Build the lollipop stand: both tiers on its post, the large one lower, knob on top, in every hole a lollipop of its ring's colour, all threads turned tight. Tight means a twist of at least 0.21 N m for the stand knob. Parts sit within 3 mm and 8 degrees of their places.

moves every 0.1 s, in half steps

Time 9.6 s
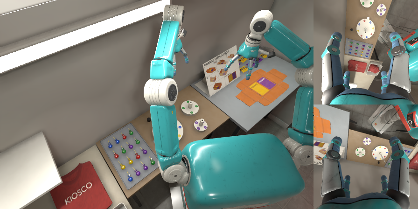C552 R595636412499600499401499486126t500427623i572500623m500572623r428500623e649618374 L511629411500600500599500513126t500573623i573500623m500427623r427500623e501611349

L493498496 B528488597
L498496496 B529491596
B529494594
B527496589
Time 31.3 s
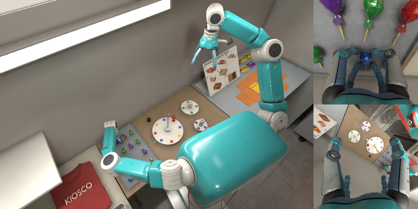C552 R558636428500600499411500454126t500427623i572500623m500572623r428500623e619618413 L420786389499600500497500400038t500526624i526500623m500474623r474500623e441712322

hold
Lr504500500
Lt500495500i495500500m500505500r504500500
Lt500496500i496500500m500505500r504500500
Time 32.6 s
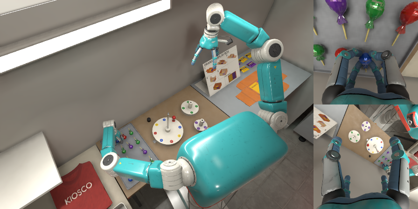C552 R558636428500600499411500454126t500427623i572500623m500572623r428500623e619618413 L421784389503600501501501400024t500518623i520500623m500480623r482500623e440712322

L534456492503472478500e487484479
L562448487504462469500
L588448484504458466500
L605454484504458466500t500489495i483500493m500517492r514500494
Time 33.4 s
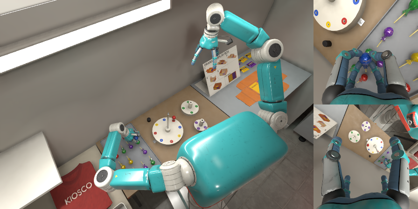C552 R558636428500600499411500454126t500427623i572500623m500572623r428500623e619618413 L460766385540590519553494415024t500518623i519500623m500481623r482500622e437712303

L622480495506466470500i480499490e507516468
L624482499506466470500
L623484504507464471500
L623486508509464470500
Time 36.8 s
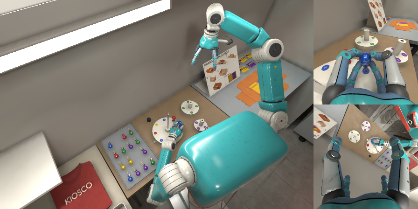C552 R558636428500600499411500454126t500427623i572500623m500572623r428500623e619618413 L534768414542520588569430483024t500518623i519500623m500481623r482500623e493762297

L501508498i480498490m497521489r516498492
L501508498i480498490m497521489r516498492
L500508500i480498490m497521489r516498492
L500508500i480498490m497521489r516498492
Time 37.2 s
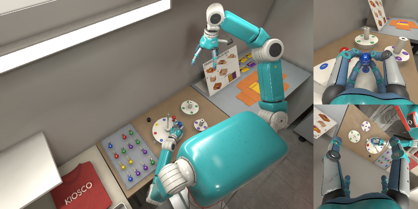C552 R558636428500600499411500454126t500427623i572500623m500572623r428500623e619618413 L534771414542520588569430483024t500518623i519500623m500481623r482500623e492762297

L501508498i480498490m497521489r516498492
L501506498i480498490m497521489r516498492
L501502498i481498490m497521489r516498492
L501500498i481498490m497521489r516498492
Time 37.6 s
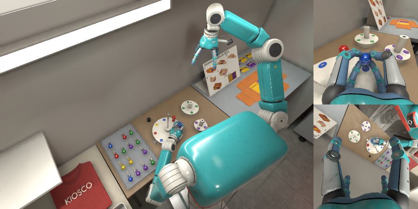C552 R558636428500600499411500454126t500427623i572500623m500572623r428500623e619618413 L534772414542520588569430483024t500518623i519500623m500481623r482500623e492761297

Li481498490m497521489r516498492
Li481498490m497521488r516497492
Li481498490m497521488r516497492
Li481498490m497521488r516497492
Lt500490495i486498494m498515493r511498495
L499498497t500497499i496499499m499505499r503499499
Lt500501500i501500500m500499500r499500500
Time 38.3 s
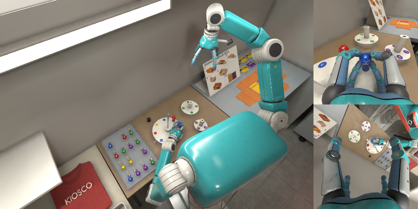C552 R558636428500600499411500454126t500427623i572500623m500572623r428500623e619618413 L534772414542520588569430483025t500518623i520500623m500480623r481500623e492761297

L499496494t500502500i502500500m500498500r498500500
L497492491500502500500t500503500i503500500m500497500r497500500
L494490484501504503500t500504500i504500500m500496500r495500500
L491486477500508507500t500505500r495500500
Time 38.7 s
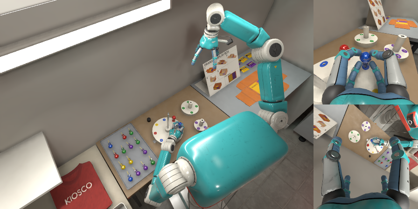C552 R558636428500600499411500454126t500427623i572500623m500572623r428500623e619618413 L533771412544521588570431482031t500522623i523500623m500477624r478500623e489761296

L487482465498512511500
L486476452497518515500i502500500
L481474439495528521500m500499499
L474474432494536527500
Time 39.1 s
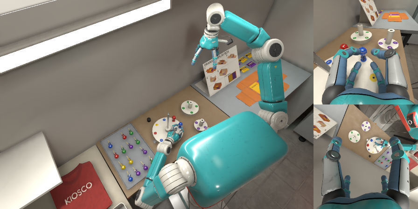C552 R558636428500600499411500454126t500427623i572500623m500572623r428500623e619618413 L530767402553528580574439473037t500525623i525500623m500475624r474500623e475755292

L464476428492542533500
L458478426493546536500
L447482428493550536500
L435486432493550536500
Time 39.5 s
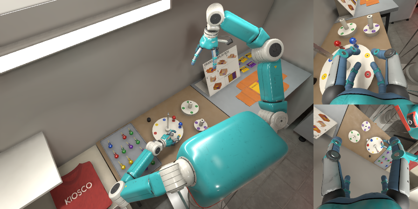C552 R558636428500600499411500454126t500427623i572500623m500572623r428500623e619618413 L521764385566548557575456450038t500525623i526500623m500474623r474500623e447730294

L422490437494548537500
L415492440497548537500
L407494442500550536500
L399498446501548537500
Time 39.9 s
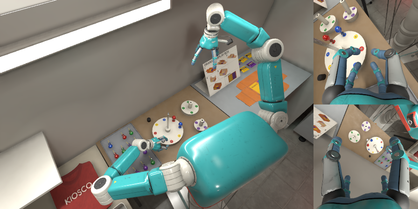C552 R558636428500600499411500454126t500427623i572500623m500572623r428500623e619618413 L503763371566568531562474426038t500525623i526500623m500474623r474500623e436707292

L395502451501546537500
L393504454501544537500
L391506458503542538500
L392508460505542539500
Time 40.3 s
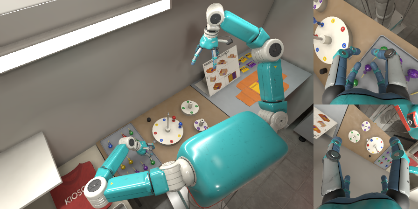C552 R558636428500600499411500454126t500427623i572500623m500572623r428500623e619618413 L479764360552585512539490408038t500525623i526500623m500474623r474500623e435695287

L392510463504542541500
L399512468504542544500
L413514472504542544500
L431514477503542543500
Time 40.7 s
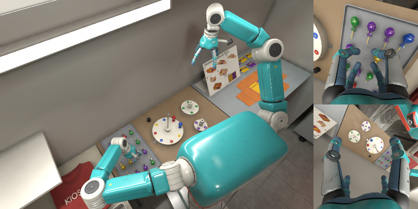C552 R558636428500600499411500454126t500427623i572500623m500572623r428500623e619618413 L456768353525597503509500400038t500525623i526500623m500474623r474500623e435689285

L456510487501536537500
L478508493501528527500
L492506497500518517500
L498502499499510512500
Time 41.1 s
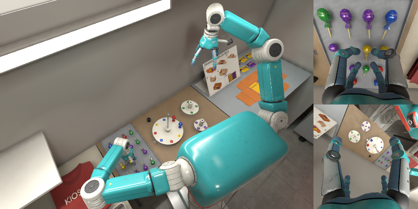C552 R558636428500600499411500454126t500427623i572500623m500572623r428500623e619618413 L449770351504600500487501401038t500525623i526500623m500474623r474500623e434689285

L501500498500506507500
hold
hold
L501500498
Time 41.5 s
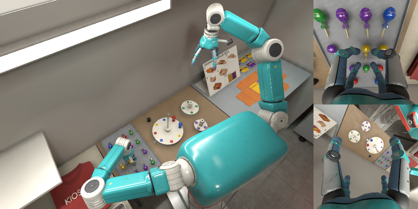C552 R558636428500600499411500454126t500427623i572500623m500572623r428500623e619618413 L449770351501600500484500401038t500525623i526500623m500474623r474500623e434689285

L501516498
L500532500
L500546500
L500552500501500503500
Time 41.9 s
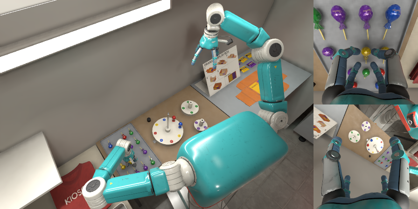C552 R558636428500600499411500454126t500427623i572500623m500572623r428500623e619618413 L449777351501600500484500401038t500525623i526500623m500474623r474500623e435694286

L501544498
L501530498
L500516500
L500506500
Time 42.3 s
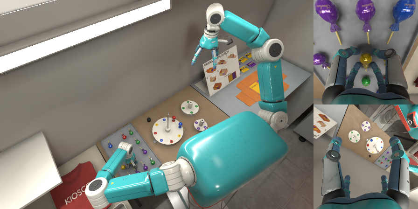C552 R558636428500600499411500454126t500427623i572500623m500572623r428500623e619618413 L449785351500600500485500401038t500525623i526500623m500474623r474500623e435699288

hold
L501498498
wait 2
Lt500496500i495500500m500503500r505500500
Lt500495500i494500500m500504500r506500500
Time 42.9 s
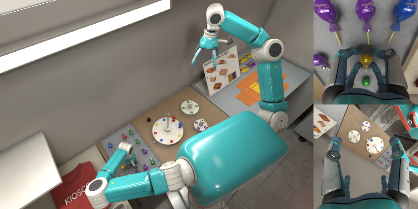C552 R558636428500600499411500454126t500427623i572500623m500572623r428500623e619618413 L449785351500600500484500401035t500524623i524500623m500475623r476500624e435699288

Lt500495500
Lt500495500i494500499m500504500r506500499
Lt500495500i494500499m500504500r506500499
Lt500495500i499500500m500504500r501500500
Lt500498499i496500498m500504499r505500498
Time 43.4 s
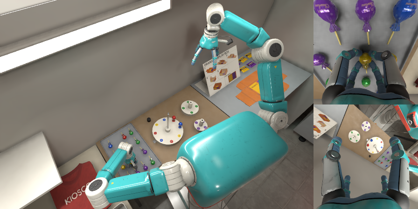C552 R558636428500600499411500454126t500427623i572500623m500572623r428500623e619618413 L449785351500600500484500401027t500518624i520500624m500478624r480500624e435699288

Lt500493496i488500494m500511495r512500494
Lt500488493i480500490m500518491r520500490
Lt500487493i479500489m500520490r521500489
Li480500490
L501492498498496496500
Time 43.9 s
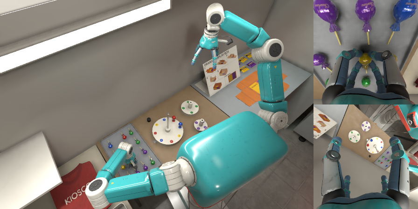C552 R558636428500600499411500454126t500427623i572500623m500572623r428500623e619618413 L449785351500600500484500401024t500517622i519500623m500480623r481500623e435699288

L503486499498494492500
L508476503497490486500
L515466506495484479500e496482509
L536452515489476471500
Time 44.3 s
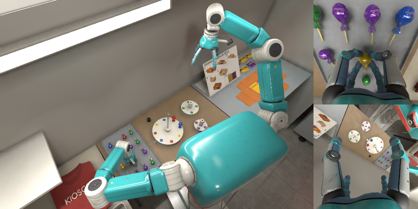C552 R558636428500600499411500454126t500427623i572500623m500572623r428500623e619618413 L451781352510599498492499400024t500517622i519500623m500480623r481500623e435696288

L560444521487470462500
L582446532488468461500
L594450537488470461500
L600458538488472461500
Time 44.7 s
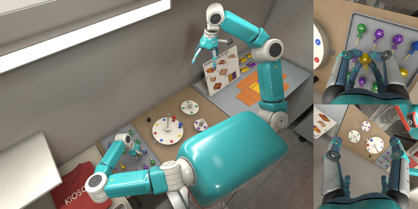C552 R558636428500600499411500454126t500427623i572500623m500572623r428500623e619618413 L468769358539592494513488402024t500517622i519500623m500480623r481500623e434698294

L600466541489472463500
L602474545490472464500
L603478548490474464500
L601482551490474464500
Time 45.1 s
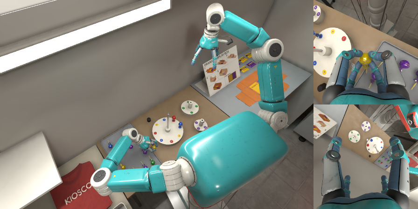C552 R558636428500600499411500454126t500427623i572500623m500572623r428500623e619618413 L488764367561579497527476407024t500517622i519500623m500480623r481500623e436707302

L598486554489474463500e519552544
L597492556490472462500e526556544
L597496561488472461500
L591502562486472459500
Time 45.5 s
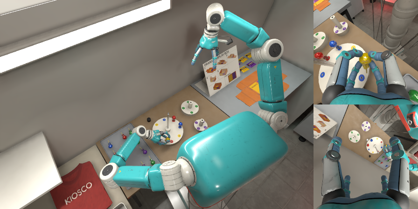C552 R558636428500600499411500454126t500427623i572500623m500572623r428500623e619618413 L513761382582556507536457418024t500517622i519500623m500480623r481500623e442720312

L587506561488472458500
L571510555488472461500
L554512546490474464500
L535510531493478471500
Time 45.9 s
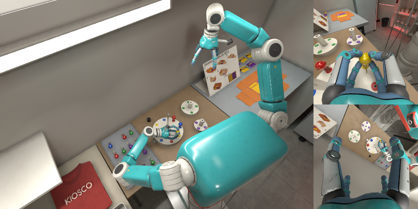C552 R558636428500600499411500454126t500427623i572500623m500572623r428500623e619618413 L529763394593531521536438430024t500517622i519500623m500480623r481500623e453735317

L518508517493484478500
L507506507495490487500
L503504502498494492500
hold
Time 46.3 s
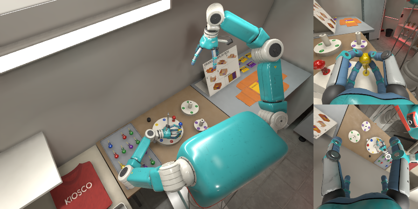C552 R558636428500600499411500454126t500427623i572500623m500572623r428500623e619618413 L531765397594520528534431436024t500517622i519500623m500480623r481500623e458741315

L501498498500498500500
Li481499490m500520490r520499490
L501498498500500500500
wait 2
Li481499491r519499490
Li481499490r519499490
Li481499490r519499490
Li481499490r519499490
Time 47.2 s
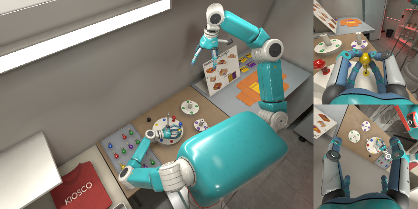C552 R558636428500600499411500454126t500427623i572500623m500572623r428500623e619618413 L531765397594520529534431436024t500517622i519500623m500480623r481500623e458741315

Li481499490r519499490
L501498498t500489494i481499490r519499490
L502502497504500498500i481499490r519499490
L502504497509500494500i481499490r519499490
L502506497509502494500i481499490r519499490
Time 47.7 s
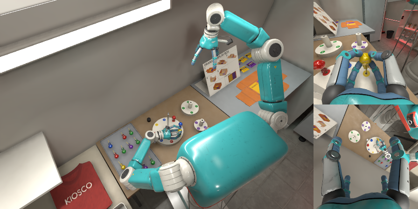C552 R558636428500600499411500454126t500427623i572500623m500572623r428500623e619618413 L531765397594517529533433434024t500517622i519500623m500480623r481500623e459742314

L501506498505502496500i481499490r519499490
L500506500i481498490r519498490
L501506498i481498490m500520489r519498490
L501508498i481498490r519498490
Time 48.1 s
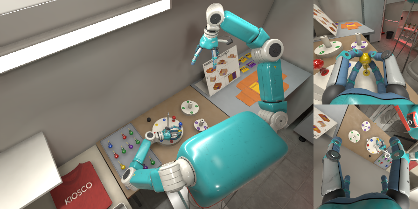C552 R558636428500600499411500454126t500427623i572500623m500572623r428500623e619618413 L531768397595515529531434432024t500517622i519500623m500480623r481500623e461744314

L501510498i481498491r519498490
L501510498i481498491r519498490
L501508498i481498491r519498490
L501508498i481498491r519498490
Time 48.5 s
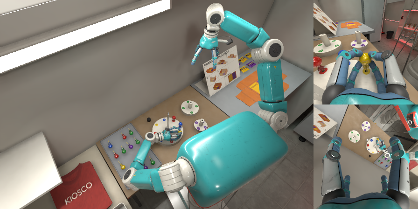C552 R558636428500600499411500454126t500427623i572500623m500572623r428500623e619618413 L531770397595515529531434432024t500517622i519500623m500480622r481500623e462745314

L501508498i481498491r519498490
L501508498i481498491r519498490
L501506498i481498490r519498490
L501504498i481498490r519498490
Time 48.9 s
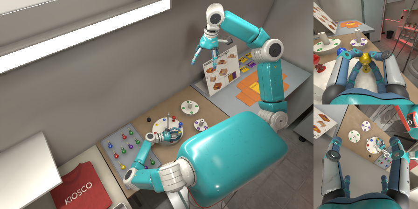C552 R558636428500600499411500454126t500427623i572500623m500572623r428500623e619618413 L532772397595515529531433432024t500517622i519500623m500480622r481500623e463746314

L501502498i481498490r519498490
Li481498490r519498490
Li481498490r519498490
Li481498490r519498490
Li481498490r519498490
Lt500491496i484499493m500516493r516499493
L498498499t500496499i494499498m500506498r506499498
L497496498t500501500i501500500m500499500r499500500
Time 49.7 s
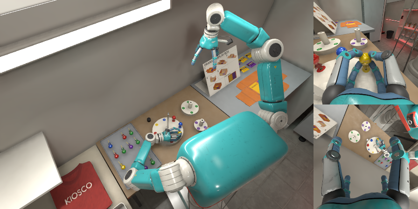C552 R558636428500600499411500454126t500427623i572500623m500572623r428500623e619618413 L532773397595515529531434432024t500517622i519500623m500480623r481500623e464746314

L497496498t500502500i502500500m500498500r498500500
L495496497502500501500t500503500i503500500m500497500r497500500
L489492495t500504500i504500500m500497500r496500500
L481488492502502501500t500505500i505500500m500496500r496500500
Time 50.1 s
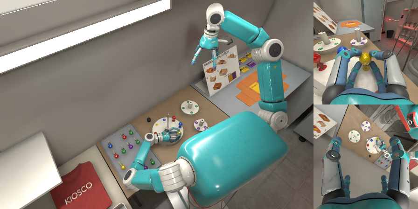C552 R558636428500600499411500454126t500427623i572500623m500572623r428500623e619618413 L530772396594515529532434432031t500521623i522500623m500476623r478500623e463745313

L470486487502504504500t500504500m500497500e476482493
L461484483503504507500t500503500m500499500r498500500
L444482476504508512500i501500500
L428480468505512518500
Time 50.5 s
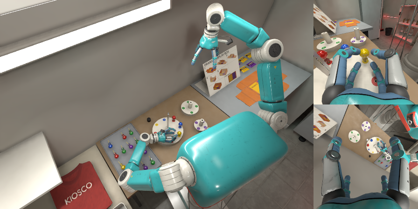C552 R558636428500600499411500454126t500427623i572500623m500572623r428500623e619618413 L521769393595520526532437429038t500525623i526500623m500474623r475500623e456741310

L410478461508516524500
L397480457510520531500
L391484458513524535500
L389488461513526538500e457432493
